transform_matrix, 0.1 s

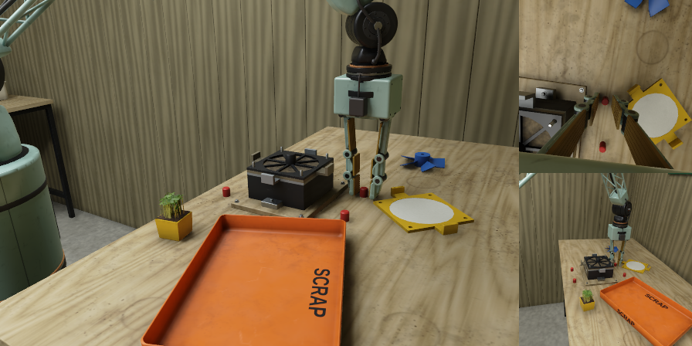R 508 -672 27, 0 0 -100, 0 -100 0, 33. Base. Camera -371 -1000 408, 77 53 -35, 55 -83 -5
matrix: 1.000 -0.004 -0.001 0.508 -0.004 -1.000 0.001 -0.672 -0.001 -0.001 -1.000 0.027; gripper: 0.033
base: 0.000 0.000 0.000

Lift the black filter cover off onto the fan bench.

matrix: 1.000 -0.004 -0.001 0.508 -0.004 -1.000 0.001 -0.672 -0.001 -0.001 -1.000 0.040
